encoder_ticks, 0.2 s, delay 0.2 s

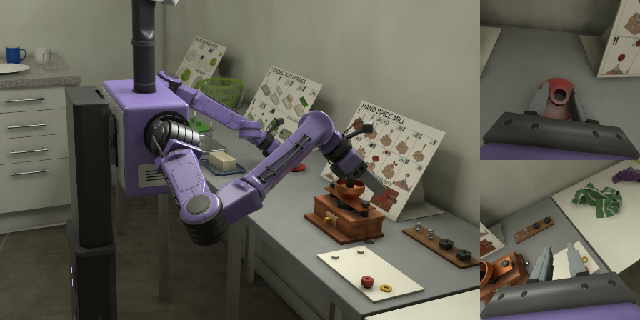R joints 156 110 47 123 30 93 5, 493 -502 238, 71 -23 -67, -31 -95 0, 30. L joints 86 59 71 99 18 36 64, 658 273 29, 80 -13 -58, -16 -99 0, 42. Torso joints 747. Base. Camera -345 -1723 784, 35 88 -32, 93 -36 3
3828,3302,2584,3446,2385,3110,2106,30,3023,2725,2855,3177,2249,2460,2773,42,747,0,0,2048

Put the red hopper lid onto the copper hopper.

3828,3301,2583,3445,2385,3110,2107,30,3027,2723,2851,3174,2261,2460,2766,0,747,0,0,2048
